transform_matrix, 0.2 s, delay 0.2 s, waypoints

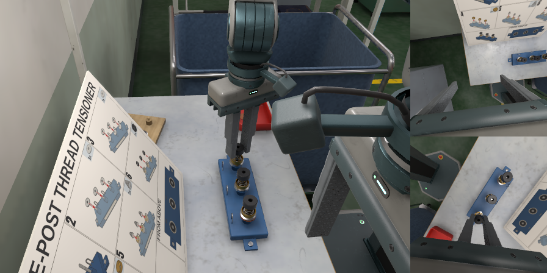R 522 27 76, 0 0 -100, 92 39 0, 24. L 505 404 245, 0 0 -100, 0 -100 0, 128. Base. Camera 656 531 555, -9 -75 -66, -99 10 2
right matrix: -0.395 0.919 -0.002 0.522 0.919 0.395 0.004 0.027 0.004 0.000 -1.000 0.076; gripper: 0.024
left matrix: 1.000 0.001 -0.002 0.505 0.001 -1.000 -0.002 0.404 -0.002 0.002 -1.000 0.245; gripper: 0.128
base: 0.000 0.000 0.000

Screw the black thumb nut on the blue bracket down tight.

right matrix: -0.727 0.687 -0.005 0.522 0.687 0.727 0.002 0.027 0.005 -0.002 -1.000 0.076; gripper: 0.035
left matrix: 1.000 0.001 -0.001 0.504 0.001 -1.000 -0.001 0.403 -0.001 0.001 -1.000 0.246
base: 0.001 0.001 0.000
